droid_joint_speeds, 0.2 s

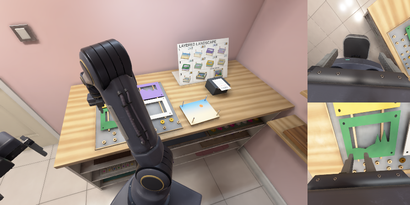R joints -14 28 -44 96 1 54 26, 445 -378 115, 0 -1 -100, -78 -63 0, 28. L joints -47 25 -5 86 -13 83 45, 377 -12 291, 0 0 -100, 0 -100 0, 110. Torso joints 479. Base. Head -64 48. Camera 7 -72 691, 29 -61 -74, -90 -43 0

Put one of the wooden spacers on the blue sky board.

[-0.01, -0.04, -0.02, 0.10, -0.02, -0.06, -0.01, 0.75, 0.00, 0.00, 0.00, 0.00, 0.00, 0.00, 0.00, 0.00, 0.000, 0.000, 0.000, 0.00, 0.00, 0.00]
